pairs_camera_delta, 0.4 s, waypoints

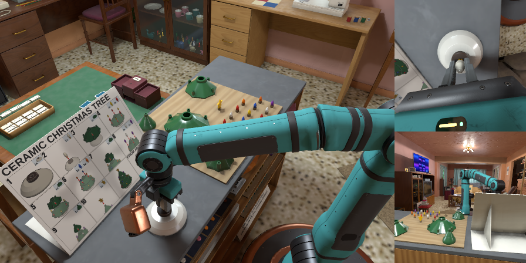R -98 212 877, 1 74 68, 82 38 -42, 21. Camera 812, -1 -74 -67

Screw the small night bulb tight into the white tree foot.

position x=+0 y=+2 z=+1 rotation rx=+0.2 ry=+42.3 rz=+38.9 grip=-3
